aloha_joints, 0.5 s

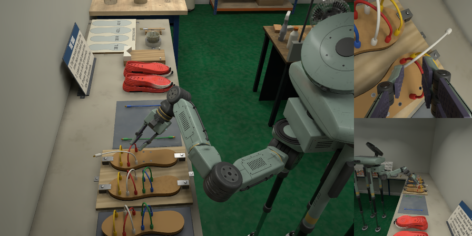R joints -39 103 74 115 -67 -100 50, 773 -106 140, 64 19 -74, 69 -58 44, 26. Torso joints 603. Base. Camera 736 752 1027, -9 -74 -66, -99 10 3
[-0.672, 1.805, 1.296, 2.007, -1.161, -1.750, 0.866, 0.21, 0.603, 0.000, 0.000, 0.000]

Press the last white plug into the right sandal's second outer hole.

[-0.588, 1.821, 1.268, 1.694, -1.343, -1.772, 0.189, 0.21, 0.604, 0.000, 0.000, 0.000]
